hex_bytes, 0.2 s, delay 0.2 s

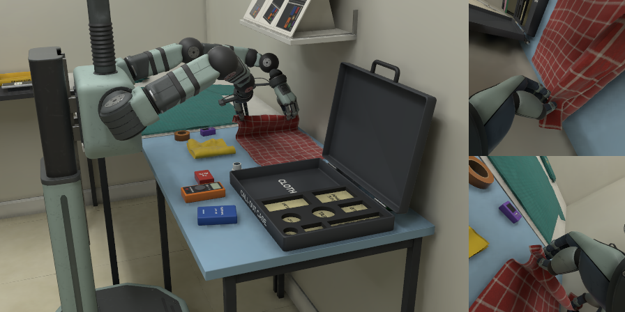R 10 606 1891, 14 97 17, -23 -14 96, 0, tips 13 35 103, 18 47 105, 4 47 105, -10 42 103. L 177 615 1924, 19 95 24, -44 -14 89, 0, tips 14 -35 103, 18 -48 105, 3 -47 105, -11 -44 102. Base. Camera 1484, -1 37 93, 100 2 0

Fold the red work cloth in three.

80277C8377AF8057F6FFF80080080080080080080080080080080080081078E8257C67F280CFFF800800800800800800800800800800800800800800800
